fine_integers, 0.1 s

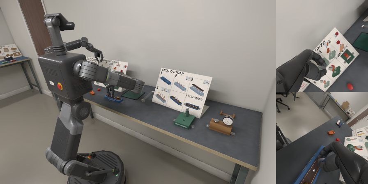R 355 21 41, 0 -1 -100, -18 98 -1, 6, tips 15 35 124, 24 55 125, 7 57 126, -10 43 56, -22 42 51. L 482 253 301, 1 -1 -100, -96 27 -1, 6, tips 15 -34 124, 24 -54 125, 6 -57 125, -10 -43 56, -22 -42 51. Base. Camera -498 -951 699, 70 55 -45, 58 -81 -7
35474,2103,4066,-2880,31241,-88,647,1511,3482,12428,2376,5525,12544,674,5733,12588,-1049,4337,5567,-2202,4183,5089,48167,25299,30061,-18985,24993,-185,640,1541,-3437,12413,2450,-5447,12518,640,-5706,12504,-982,-4301,5563,-2181,-4196,5097,0,0,0

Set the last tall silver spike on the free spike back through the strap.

35384,2105,3862,4759,30982,54,0,1553,4438,12150,2344,5190,12401,633,5135,12377,-1072,4371,5543,-2159,4178,5087,48201,25311,30035,-18979,24981,-160,0,1748,-4329,12123,2302,-4915,12328,583,-5354,12371,-1002,-4238,5617,-2142,-4197,5100,-4,-1,-4
